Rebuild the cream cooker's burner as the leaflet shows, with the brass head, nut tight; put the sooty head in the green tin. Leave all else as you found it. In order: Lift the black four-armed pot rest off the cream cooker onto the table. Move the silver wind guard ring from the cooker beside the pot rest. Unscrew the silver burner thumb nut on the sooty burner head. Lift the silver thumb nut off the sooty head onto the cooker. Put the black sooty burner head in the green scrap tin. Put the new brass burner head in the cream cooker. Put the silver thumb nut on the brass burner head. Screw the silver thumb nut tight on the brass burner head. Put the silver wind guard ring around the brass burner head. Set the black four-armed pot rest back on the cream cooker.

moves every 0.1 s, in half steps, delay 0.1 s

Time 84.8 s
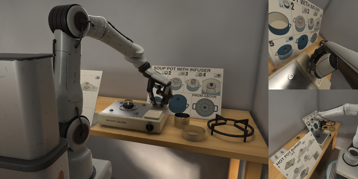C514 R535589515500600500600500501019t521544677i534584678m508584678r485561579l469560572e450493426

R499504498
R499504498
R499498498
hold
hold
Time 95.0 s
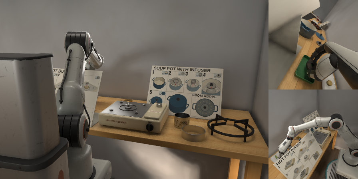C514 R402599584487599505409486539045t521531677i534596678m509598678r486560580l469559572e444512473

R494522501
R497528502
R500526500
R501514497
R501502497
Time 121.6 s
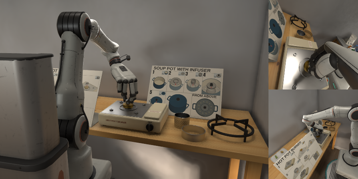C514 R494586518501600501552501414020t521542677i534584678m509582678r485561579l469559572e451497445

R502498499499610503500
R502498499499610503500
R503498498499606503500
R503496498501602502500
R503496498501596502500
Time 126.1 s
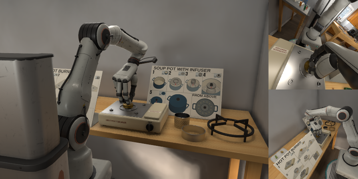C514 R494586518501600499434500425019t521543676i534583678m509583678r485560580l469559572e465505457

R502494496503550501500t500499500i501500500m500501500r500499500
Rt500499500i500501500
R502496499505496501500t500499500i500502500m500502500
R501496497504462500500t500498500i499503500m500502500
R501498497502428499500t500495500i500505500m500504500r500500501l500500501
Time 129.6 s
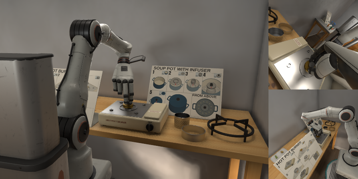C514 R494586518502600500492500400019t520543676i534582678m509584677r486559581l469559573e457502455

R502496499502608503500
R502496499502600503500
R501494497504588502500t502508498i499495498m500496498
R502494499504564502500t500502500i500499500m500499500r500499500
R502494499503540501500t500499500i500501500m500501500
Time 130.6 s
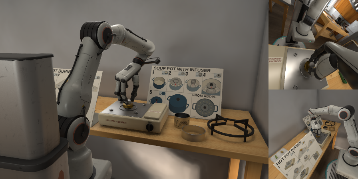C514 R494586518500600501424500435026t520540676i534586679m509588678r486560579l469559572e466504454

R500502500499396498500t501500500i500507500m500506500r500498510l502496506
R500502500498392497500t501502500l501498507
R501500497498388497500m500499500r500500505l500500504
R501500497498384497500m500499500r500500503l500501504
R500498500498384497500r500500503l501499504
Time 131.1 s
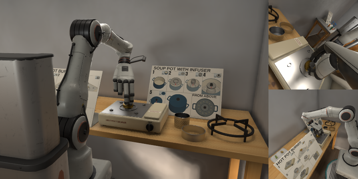C514 R495586518499600501515501401035t521539676i534594678m509595678r486558590l469557581e457502454

R500498500499384498500r500500503
R500498500501384497500r500500502
R499498498501386497500t500504500i500493499m500496500
R499496498501388497500
R499496498503404498500t500504500i500494500m500495500
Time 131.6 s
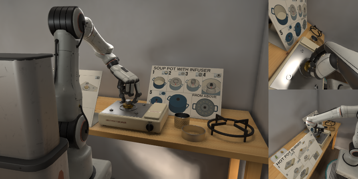C514 R495587519499600499594500467029t521541676i534590678m509592678r486557593l470555585e447494431

R499496498504432500500t500499500i500496500m500495500
R499498498503460498500i500496500m500495500
R499498498503482498500i500495500m500495500
Ri499500500m500495500
Rm500495500
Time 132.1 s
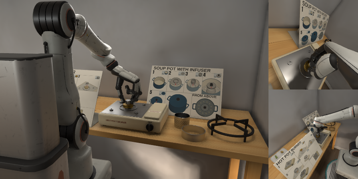C514 R495586519500600500599500513024t521540676i535585679m509585678r486557593l470555585e444493413

R500500500500500500500t500504499i499496499m500499499
Rt501509498i499493498m500497498r499500497l500501497
Rt501513497i499491498m500496497r500500496l501500496
R499498498500502500500t501510498i499493498r500500496l501501496
R499498498500508500500t501507499i499494499m500497499r500500496l501501496
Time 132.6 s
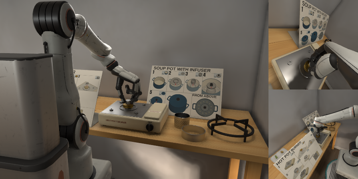C514 R495586519501600500599499512020t521543676i534584678m509583677r486557590l470556581e444493412

R500500500500528500500i499494498r500500496
R502500499498564501500r500501496l501501497
R502500499498594501500t501508498m499496498r500501496l500501497
R500500500498608501500t502510497i499494498r499501496l500501497
R499500498498616501500t502512497i499493498m500495498r499501496l500501497
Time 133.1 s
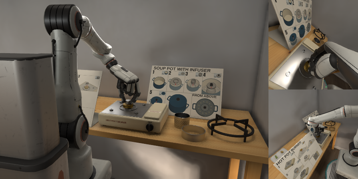C514 R495586519501600501591500459020t521542676i534584678m509583677r486558584l470558576e446493426

R501500497498616501500t502511497l500501497
R502500499497616502500i498493498r500502498
R502498499498618504500r500502498
R502498499499616503500
R502498499499616503500
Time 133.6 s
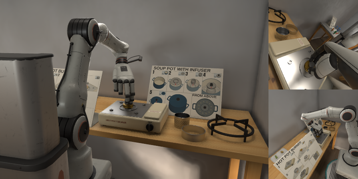C514 R494586518501600500506500400020t520543676i534584678m509583678r486560580l469559573e455501453

R502498499502616503500
R502496499502608503500
R502494496501598502500t503510498m499496498r499501499
R501494497501580502500t502505499i499497499m500498499r500501500
R501494497504556502500t501500500i500501500m501500500r500499500
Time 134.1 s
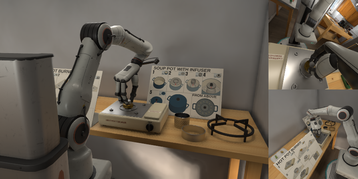C514 R494586518501600498419500441020t520543676i534584678m509583678r486561579l469559572e466504456

R502494496505528501500t500499500m501501500r500499500
R502496496503502501500t500499500i500502500m500502500
R501498497503468501500t500498500i500502500
R501498497503432501500t500497500i500503500m500502500
R501500497502410499500t501495500i500508500m500509499r500498503l501497503
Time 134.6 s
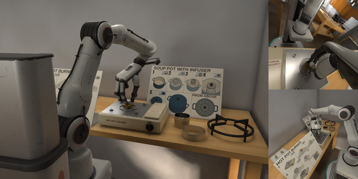C514 R494586518500600500419500442025t520540676i534587679m509587678r486560580l469559573e467504454

R502502499499402498500t501497500m499510499r500498509l501497508
R500502500497396499500t501500500m499506500r500500507l500499506
R499500498498388497500t500502500m500500501r500499504l500499504
R499500498498386497500r500500503l500500502
R499498498498382497500t500501500m500499500l501500502
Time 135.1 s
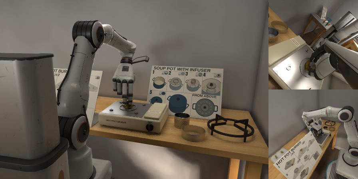C514 R495586518500600501502501400036t521538676i534594679m509595678r486557588l469556580e459503456

R502498499499384498500r500500503l501500502
R502498499501382497500r500500503l501500502
R500498500501384497500t500501501i500496500m500497500r500499504l501499503
R497496499502388499500t500504500i500493499m500495500
R497496499503394498500t500505500i500493499m500495500r500500501
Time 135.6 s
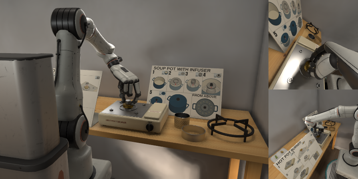C514 R495587519499600499590500456032t521539677i534592679m509593678r486557593l470555584e448494434

R499496498503414498500t500506500i500494500m500495500
R499496498503442498500i500496500m500495500
R499498498503470498500t500499500i500495500m500495500
Ri500494500m500495500
Rt500506498i499498499m500498499
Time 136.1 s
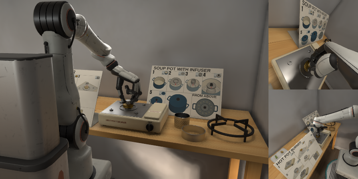C514 R495586519501600499599500512022t522542677i534585678m509586679r486557594l470555584e444493413

Rt501513497i499497498m500497498r500501497l500501497
Rt501517496i498496498m500496497r500500496l501500496
R500498500500504500500i499494498m500495497r500500496l501501496
R502498499500510500500t501513497r500500496l501501496
R502498499501540502500r500500496l501501496
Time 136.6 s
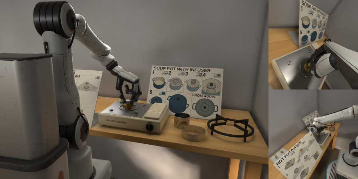C514 R494587519501600500600499510019t521545677i534585678m509586678r486557589l471556580e444493413

R503498498501578502500r500501496l500501497
R504500500498602501500r499501496l500501497
R502500499497614502500
R502498499497616502500r499501496l500501497
R503498498497616502500
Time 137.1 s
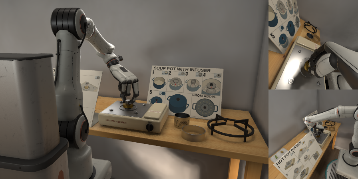C514 R494586519500600501575501434019t521545677i534584678m509585677r486558584l470558575e448494435

R503498498498618501500
R503498498498618501500t503514496r500502498l500501498
R502498496499618503500
R502496496500616504500
R502496496500610504500
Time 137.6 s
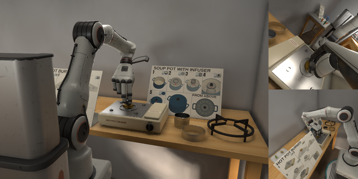C514 R494587519502600500475501403019t520545677i534584678m509585677r486560580l469559572e459503457

R501496497501602502500
R501494497501592502500t503510498i499496499m500496499r500501499
R501494497502572503500t501503500i500498500m500499500r500501500
R501494497504546502500t500499500i500501500m500501500r500499500
R500494496504518500500t500499500r500499500
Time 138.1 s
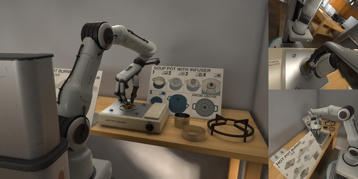C514 R494587519500600498412500452020t520544677i535585678m509586678r486561580l469559572e467504455

R500496496503490501500t500498499i500502499m500501499
R501498497503454501500t500498500i500502500m500502500
R501500497500422500500t501495500i500507500m500506500r500500502l500499502
R499500498500406500500i499507500m500507500r500499502l500499504
R500502500499398498500t501498500m500505500r500498508l500498504
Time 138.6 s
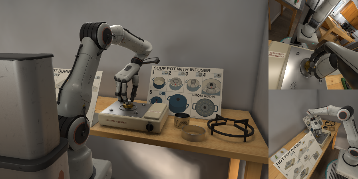C514 R494586518500600501435501424030t520539677i534590678m509591678r486560581l469558573e466504456

R500500500499394498500r500498506l501498508
R499500498498390497500l501499505
R501500497498384497500r500500503l501500504
R499500498498382497500r500500503l501500502
R500498500499382498500r500500503l500500502
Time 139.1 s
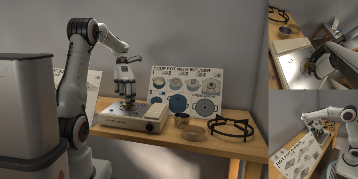C514 R495587518499600501532501405035t521538677i534594678m509594678r486558589l469557581e455500452

R500498500501382497500r500500503l500500502
R499496498501386497500t500505499i500497500m500496500r500500504l501499503
R499496498502390499500t500506499i500496500l501499502
R499498498503398498500t500505500m500496500
R499498498503426498500t500499500i500496500m500496500
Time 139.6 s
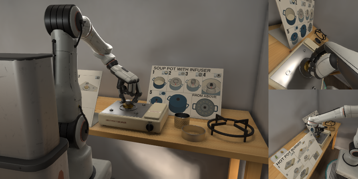C514 R495587519499600499598501482028t521542676i534590678m509591678r486557594l470555585e446493426

R499496498503454498500i500496500m500496500
R500498500503478498500i500496500m500496500
Ri500496500m500496500
Ri500496500m500496500
Ri500501500m500495500
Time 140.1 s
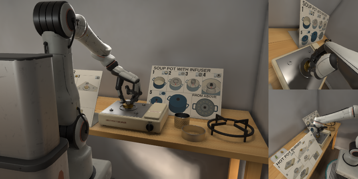C514 R495586519501600500599499512023t521540676i534585678m509585678r486557594l470555585e444493413

R499500498501502502500t500503500i500499500m500499500r500500499
R499500498501506502500t501508499i499497499m500498499r500500497l500500497
R500500500500520500500t501512497i499494498m499496497r500500496l501500496
R502500499498556501500t501509497i499495498r500500496l501501496
R502500499498590501500t501508498i499496499r500500496l501501496
R502500499498608501500t501509498i499496499r499500496l501501496
